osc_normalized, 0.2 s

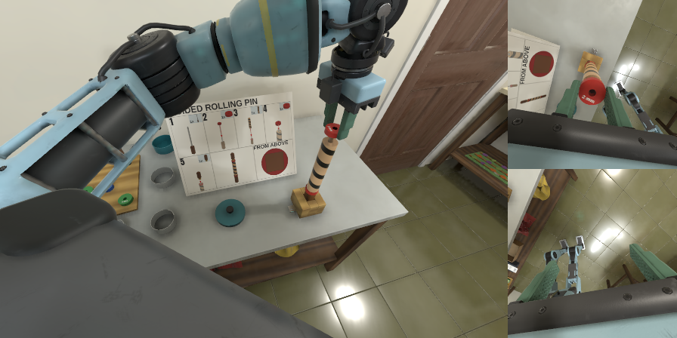R 355 -355 405, 0 0 -100, 0 -100 0, 110. L 565 18 324, 9 -9 -99, -69 -72 0, 38. Base. Head 25 48. Camera 176 33 572, 61 28 -74, 42 -91 0

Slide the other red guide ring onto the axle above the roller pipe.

[0.000, 0.000, 0.000, 0.000, 0.000, 0.000, -1.00, 0.003, -0.006, -0.028, 0.034, 0.025, 0.000, 0.47, 0.000, 0.000, 0.000, 0.000, 0.000]
